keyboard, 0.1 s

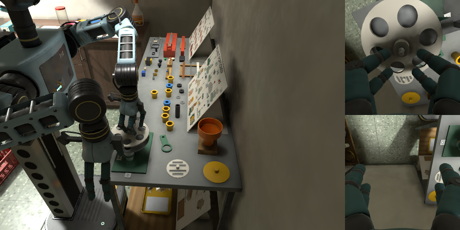R -162 484 359, 0 100 0, 6 0 100, 112, tips 19 -66 131, 19 66 131, -19 66 131, -19 -66 131. L -147 601 653, -1 100 -2, 39 2 92, 39, tips 19 30 131, 19 -25 131, -19 -24 131, -19 25 131. Base. Camera 1631, 0 64 77, 100 0 0

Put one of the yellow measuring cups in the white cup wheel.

L> d12 w12 z6 thumb 0 1 0 index 0 -2 0 middle 0 -2 0 ring 0 2 0
